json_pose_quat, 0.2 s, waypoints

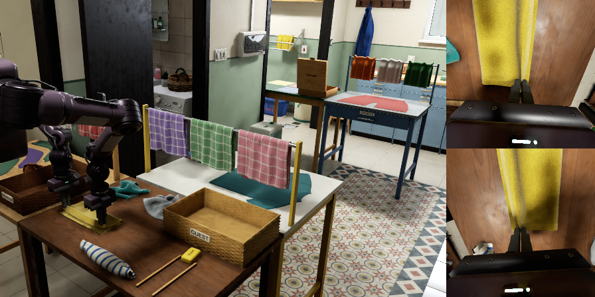R 403 -31 45, 0 0 -100, 100 0 0, 3. L 393 194 44, 0 0 -100, -100 0 0, 4. Base. Camera -387 -1185 839, 75 56 -34, 61 -79 3
{"right": {"position": [0.403, -0.031, 0.045], "rotation": [0.000, 0.707, 0.707, 0.000], "gripper": 0.003}, "left": {"position": [0.393, 0.194, 0.044], "rotation": [0.001, 0.709, -0.706, 0.000], "gripper": 0.004}, "base": [0.000, 0.000, 0.000]}

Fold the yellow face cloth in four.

{"right": {"position": [0.399, -0.031, 0.034], "rotation": [0.001, 0.708, 0.706, 0.001], "gripper": 0.000}, "left": {"position": [0.389, 0.195, 0.033], "rotation": [0.001, 0.708, -0.706, 0.001], "gripper": 0.002}}
